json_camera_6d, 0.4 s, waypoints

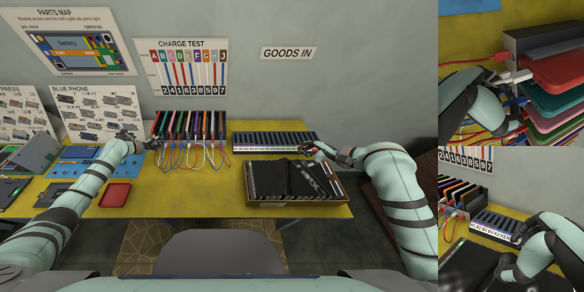R 280 41 511, -57 49 66, 4 -79 62, 14, tips 14 21 90, 14 58 92, 5 37 63. L -279 -36 732, 75 -54 38, 2 -56 -83, 2, tips 14 -28 91, 16 -48 93, 5 -38 53. Base. Head 0 49. Camera 1442, 0 -62 -79
{"right": {"position": [0.280, 0.041, 0.511], "rotation": [-0.818, -0.380, -0.432, 0.039, -0.785, 0.618], "gripper": 0.014, "thumb": [0.014, 0.021, 0.090], "index": [0.014, 0.058, 0.092], "middle": [0.005, 0.037, 0.063]}, "left": {"position": [-0.279, -0.036, 0.732], "rotation": [-0.659, -0.630, 0.410, 0.017, -0.558, -0.830], "gripper": 0.002, "thumb": [0.014, -0.028, 0.091], "index": [0.016, -0.048, 0.093], "middle": [0.005, -0.038, 0.053]}, "base": [0.000, 0.000, 0.000], "head": [-0.003, 0.850]}

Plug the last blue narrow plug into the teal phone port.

{"right": {"position": [0.280, 0.042, 0.511], "rotation": [-0.818, -0.380, -0.432, 0.039, -0.786, 0.618], "gripper": 0.014, "thumb": [0.014, 0.021, 0.090], "index": [0.014, 0.058, 0.091], "middle": [0.005, 0.037, 0.063]}, "left": {"position": [-0.277, -0.034, 0.736], "rotation": [-0.653, -0.631, 0.419, 0.016, -0.565, -0.825], "gripper": 0.000, "thumb": [0.015, -0.038, 0.086], "index": [0.017, -0.038, 0.087], "middle": [0.005, -0.038, 0.053]}, "base": [0.000, 0.000, 0.000], "head": [-0.002, 0.850]}
